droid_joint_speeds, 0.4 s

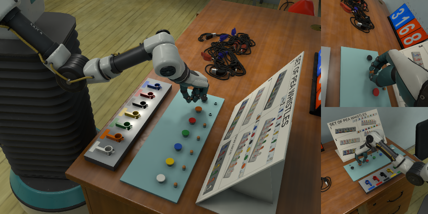R joints 41 5 83 26 -85 -32, 625 -198 63, 3 2 -100, 81 58 4, 4, tips 15 37 124, 24 57 125, 7 55 125, -10 41 63, -22 39 57. Torso joints 282. Camera 570 -971 701, -5 75 -66, 100 7 0

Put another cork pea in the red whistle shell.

[-0.52, -0.06, 0.88, 0.08, -0.40, -0.01, 0.98, 0.000, 0.000, 0.000, 0.000, 0.000, 0.000, 0.000, 0.000, 0.000, 0.000, 0.000, 0.000, 0.000, 0.000, 0.000, 0.000]
